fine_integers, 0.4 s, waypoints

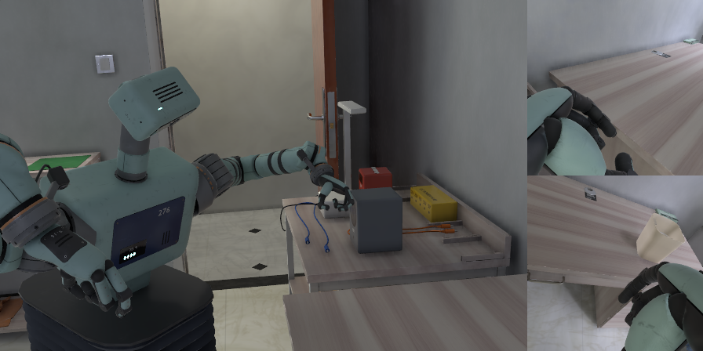R 507 -334 273, -14 24 -96, 98 14 -10, 37, tips 13 5 95, 12 73 96, 5 37 62. L 369 399 144, 23 -75 -62, -95 -32 3, 11, tips 14 -23 90, 14 -56 91, 5 -37 62. Base. Camera 1031 -631 574, -63 73 -26, 77 64 -6
50738,-33446,27320,-18959,-21587,-1338,3738,1253,494,9505,1223,7329,9587,474,3655,6232,36860,39900,14423,19900,-14012,9323,1098,1433,-2290,9003,1442,-5632,9075,513,-3664,6190,0,0,0

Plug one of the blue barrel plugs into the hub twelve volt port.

50710,-33436,27338,-18955,-21585,-1346,3760,1268,489,9502,1226,7340,9590,496,3656,6265,28163,49312,4165,23116,-10453,11249,1131,1433,-2235,9095,1446,-5703,9169,512,-3673,6218,2,-1,-2
